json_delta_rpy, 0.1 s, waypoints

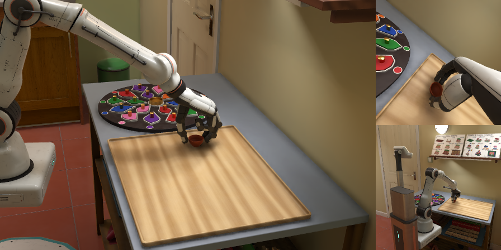R 670 69 38, 0 0 -100, 97 26 0, 53, tips 22 28 177, 34 102 178, 9 101 178, -14 57 94, -31 55 85. Base. Camera 508 -1400 789, 8 90 -43, 100 -8 2

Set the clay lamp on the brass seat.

{"arm": {"position": {"x": 0.1, "y": 0.1, "z": 0.1}, "rotation": {"roll": 0.0, "pitch": -0.1, "yaw": 0.0}, "grip": 0.32, "thumb": {"thumb_x": -1.0, "thumb_y": 5.0, "thumb_z": 0.0}, "index": {"index_x": 0.0, "index_y": -5.0, "index_z": 0.0}, "middle": {"middle_x": 0.0, "middle_y": -6.0, "middle_z": 0.0}, "ring": {"ring_x": 0.0, "ring_y": 0.1, "ring_z": 0.2}, "little": {"little_x": 0.6, "little_y": 1.0, "little_z": -1.4}}, "base": {"forward": 0.0, "left": -0.5, "turn_left": 0.0}}
